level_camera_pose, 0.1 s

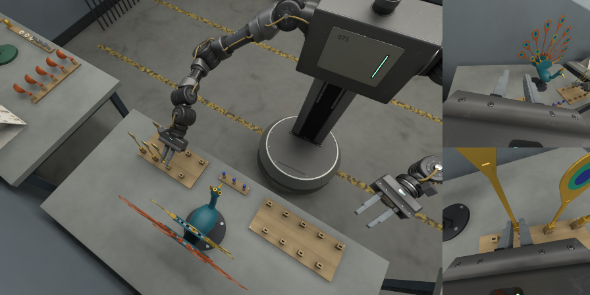R -270 945 401, -45 59 -67, -83 0 55, 13. L 357 684 120, -83 20 -53, -54 0 84, 30. Base. Camera 1031, -3 90 44, 100 4 0
R432736350455559433417500555013 L589671280417520447446500584030 B500500500

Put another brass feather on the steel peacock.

R435733346455559433417500555008
